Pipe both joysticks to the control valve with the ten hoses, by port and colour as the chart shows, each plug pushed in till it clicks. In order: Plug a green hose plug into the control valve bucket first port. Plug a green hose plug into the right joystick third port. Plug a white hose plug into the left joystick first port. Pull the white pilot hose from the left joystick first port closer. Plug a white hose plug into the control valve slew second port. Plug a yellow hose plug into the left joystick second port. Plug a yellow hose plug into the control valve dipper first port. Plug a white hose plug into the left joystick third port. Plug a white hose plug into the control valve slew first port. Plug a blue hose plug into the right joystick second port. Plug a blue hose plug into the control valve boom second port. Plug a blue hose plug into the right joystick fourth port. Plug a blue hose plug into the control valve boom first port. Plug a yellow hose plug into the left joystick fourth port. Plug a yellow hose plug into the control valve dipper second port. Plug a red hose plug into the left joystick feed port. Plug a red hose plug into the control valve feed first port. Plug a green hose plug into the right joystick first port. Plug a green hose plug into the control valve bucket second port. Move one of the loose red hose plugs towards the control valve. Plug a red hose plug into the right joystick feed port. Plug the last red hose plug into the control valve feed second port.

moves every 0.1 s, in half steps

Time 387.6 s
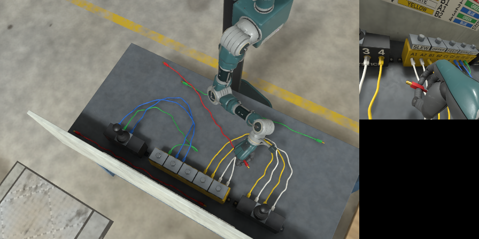C568 R543917360509597475411496455001t518536606i519558608m507545562r490543556l478542551e517904446

B553531482
B557533481
B559534480
B561534479
R499500502 B561534479
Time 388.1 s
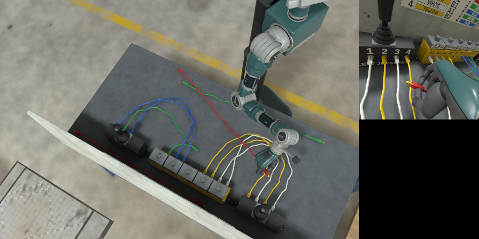C568 R566917349507597475408496461001t518536606i519558608m507545562r490543556l478542551e546904437

B560534479
B558533480
B555532481
B550529483
B545526485
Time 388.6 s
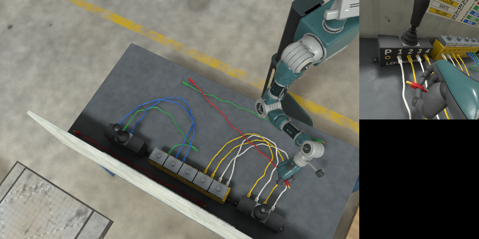C568 R588917336505597475405496468001t518536606i519558608m507545562r490543556l478542551e574904426

B540523486
B534520488
B526515491
B518511494
B510506496
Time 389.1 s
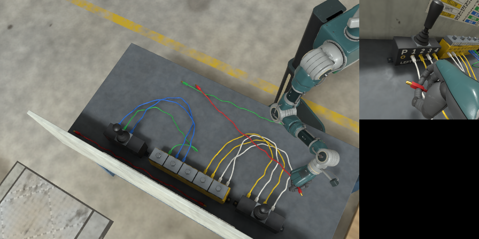C568 R599917329504597475404496472001t518536606i519558608m507545562r490543556l478542551e588904419

hold
hold
hold
hold
hold
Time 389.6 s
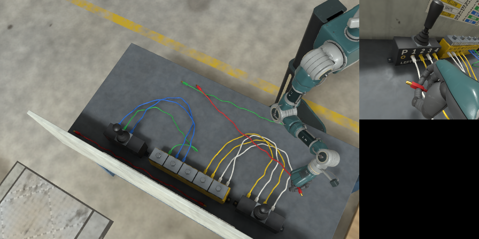C568 R599917329504597474404496472001t518536606i519558608m507545562r490543556l478542551e589904418

hold
hold
hold
R493504497499510502500
R483510489498520506500
